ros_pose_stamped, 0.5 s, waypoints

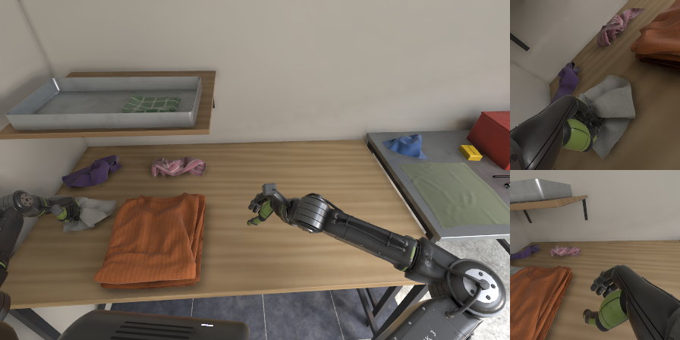R 480 -125 195, 11 64 -77, 99 -17 -1, 36, tips 15 22 125, 21 72 125, 4 72 125, -12 73 121, -27 75 109. L 636 499 13, 1 1 -100, -98 20 -1, 0, tips 16 -50 118, 21 -58 123, 4 -56 123, -12 -59 122, -28 -61 109. Base. Camera -16 -94 777, 76 -5 -65, -6 -100 1
right_pose: {position: {x: 0.4798, y: -0.1247, z: 0.1955}, orientation: {x: -0.720, y: -0.604, z: -0.260, w: 0.223}}
right_gripper: {position: 0.0356}
right_thumb: {thumb_x: 0.0152, thumb_y: 0.0215, thumb_z: 0.1247}
right_index: {index_x: 0.0211, index_y: 0.0721, index_z: 0.1255}
right_middle: {middle_x: 0.0042, middle_y: 0.0720, middle_z: 0.1253}
right_ring: {ring_x: -0.0124, ring_y: 0.0728, ring_z: 0.1215}
right_little: {little_x: -0.0274, little_y: 0.0747, little_z: 0.1095}
left_pose: {position: {x: 0.6362, y: 0.4991, z: 0.0134}, orientation: {x: -0.632, y: 0.775, z: 0.001, w: 0.007}}
left_gripper: {position: 0.0000}
left_thumb: {thumb_x: 0.0162, thumb_y: -0.0502, thumb_z: 0.1181}
left_index: {index_x: 0.0206, index_y: -0.0578, index_z: 0.1232}
left_middle: {middle_x: 0.0042, middle_y: -0.0561, middle_z: 0.1226}
left_ring: {ring_x: -0.0122, ring_y: -0.0585, ring_z: 0.1215}
left_little: {little_x: -0.0280, little_y: -0.0606, little_z: 0.1095}
base: {forward: 0.0000, left: 0.0000, turn_left: 0.000}

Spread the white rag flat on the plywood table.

right_pose: {position: {x: 0.4801, y: -0.1242, z: 0.1953}, orientation: {x: -0.720, y: -0.603, z: -0.261, w: 0.223}}
right_gripper: {position: 0.0353}
right_thumb: {thumb_x: 0.0151, thumb_y: 0.0214, thumb_z: 0.1247}
right_index: {index_x: 0.0212, index_y: 0.0725, index_z: 0.1255}
right_middle: {middle_x: 0.0042, middle_y: 0.0719, middle_z: 0.1254}
right_ring: {ring_x: -0.0124, ring_y: 0.0731, ring_z: 0.1215}
right_little: {little_x: -0.0273, little_y: 0.0746, little_z: 0.1095}
left_pose: {position: {x: 0.6389, y: 0.4986, z: 0.0120}, orientation: {x: -0.633, y: 0.774, z: 0.001, w: 0.006}}
left_gripper: {position: 0.0028}
left_thumb: {thumb_x: 0.0154, thumb_y: -0.0404, thumb_z: 0.1236}
left_index: {index_x: 0.0206, index_y: -0.0582, index_z: 0.1253}
left_middle: {middle_x: 0.0042, middle_y: -0.0568, middle_z: 0.1256}
left_ring: {ring_x: -0.0122, ring_y: -0.0531, ring_z: 0.1215}
left_little: {little_x: -0.0280, little_y: -0.0553, little_z: 0.1094}
base: {forward: 0.0006, left: 0.0003, turn_left: 0.000}
